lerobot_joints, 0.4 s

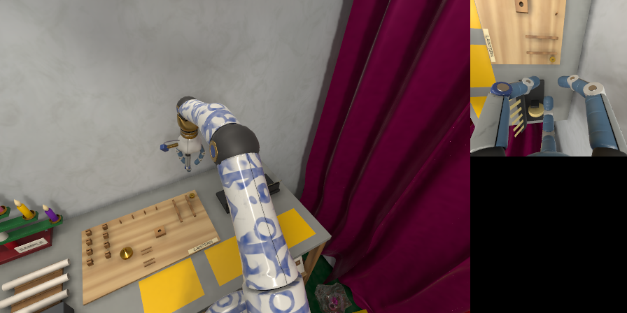R joints 11 49 13 60 -6 64 26, 686 -28 260, 13 7 -99, 89 -45 9, 35, tips 0 -25 147, 22 13 147, -23 13 146. Torso joints 580. Base. Camera 16 113 857, 68 -34 -65, -45 -89 0
{"j1.pos": 11.1, "j2.pos": 49.3, "j3.pos": 13.3, "j4.pos": 60.1, "j5.pos": -6.1, "j6.pos": 64.1, "j7.pos": 25.7, "grip.pos": 25, "thumb_x.pos": 0.0, "thumb_y.pos": -25.3, "thumb_z.pos": 146.6, "index_x.pos": 21.9, "index_y.pos": 13.1, "index_z.pos": 146.5, "middle_x.pos": -22.6, "middle_y.pos": 12.5, "middle_z.pos": 146.2, "t1.pos": 580.4, "forward.pos": 0.0, "left.pos": 0.0, "turn_left.pos": 0.0}

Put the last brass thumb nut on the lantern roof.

{"j1.pos": 10.3, "j2.pos": 55.3, "j3.pos": 12.6, "j4.pos": 57.4, "j5.pos": -6.5, "j6.pos": 60.8, "j7.pos": 25.5, "grip.pos": 25, "thumb_x.pos": 0.0, "thumb_y.pos": -24.8, "thumb_z.pos": 146.4, "index_x.pos": 21.4, "index_y.pos": 12.6, "index_z.pos": 146.4, "middle_x.pos": -22.7, "middle_y.pos": 12.5, "middle_z.pos": 146.2, "t1.pos": 580.3, "forward.pos": 0.0, "left.pos": -0.1, "turn_left.pos": 0.0}
